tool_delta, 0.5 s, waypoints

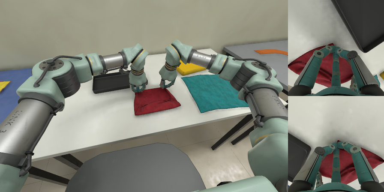R 121 461 527, -6 98 20, 29 21 -93, 0, tips 0 -4 148, 9 6 147, -5 4 149. L -35 461 489, -3 98 20, -14 -21 97, 0, tips 0 4 147, 7 -3 148, -6 -4 149. Base. Head -11 46. Camera 499, 0 72 69, 100 0 0

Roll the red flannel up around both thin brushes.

R499510475499500499535t500526481i469481475m531481472 L498490476501500500538t500475482i467518472m533519471 B500500500
